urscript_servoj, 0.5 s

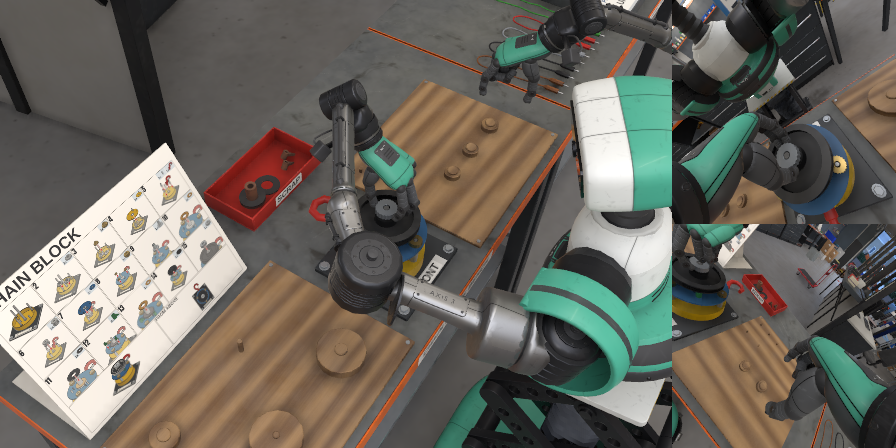R joints 125 95 -79 137 100 -82 26, 363 -264 1104, 1 0 -100, 94 34 1, 47, tips 15 4 124, 15 89 126, 7 43 74, -10 40 66, -21 39 59. L joints 111 23 -91 79 134 -114 -113, 429 65 1039, 0 0 -100, 100 3 0, 34, tips 16 -21 125, 23 -70 125, 6 -70 125, -10 -43 56, -22 -42 51. Torso joints 218. Base. Camera 23 837 2048, 35 -53 -77, -83 -56 0
servoj([2.1857, 1.6516, -1.3766, 2.3927, 1.7534, -1.4346, 0.4523]) # right
rq_move(130) # right
set_thumb([0.015, 0.004, 0.124]) # right
set_index([0.015, 0.089, 0.126]) # right
set_middle([0.007, 0.043, 0.074]) # right
set_ring([-0.010, 0.040, 0.066]) # right
set_little([-0.021, 0.039, 0.059]) # right
servoj([1.9434, 0.3996, -1.5857, 1.3726, 2.3447, -1.9869, -1.9694]) # left
rq_move(165) # left
set_thumb([0.016, -0.021, 0.125]) # left
set_index([0.023, -0.070, 0.125]) # left
set_middle([0.006, -0.070, 0.125]) # left
set_ring([-0.010, -0.043, 0.056]) # left
set_little([-0.022, -0.042, 0.051]) # left
set_torso([0.218])
set_base([0.000, 0.000, 0.0000])

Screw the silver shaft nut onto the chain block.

servoj([2.1900, 1.6503, -1.3721, 2.3910, 1.7583, -1.4399, 0.4527]) # right
rq_move(129) # right
set_thumb([0.015, 0.005, 0.124]) # right
set_index([0.015, 0.090, 0.125]) # right
set_ring([-0.010, 0.040, 0.065]) # right
servoj([1.9909, 0.6698, -1.6222, 1.6114, 2.4086, -1.5265, -1.3321]) # left
rq_move(141) # left
set_thumb([0.017, -0.016, 0.125]) # left
set_index([0.024, -0.075, 0.125]) # left
set_middle([0.006, -0.075, 0.125]) # left
set_torso([0.216])
set_base([0.000, 0.000, -0.0002])
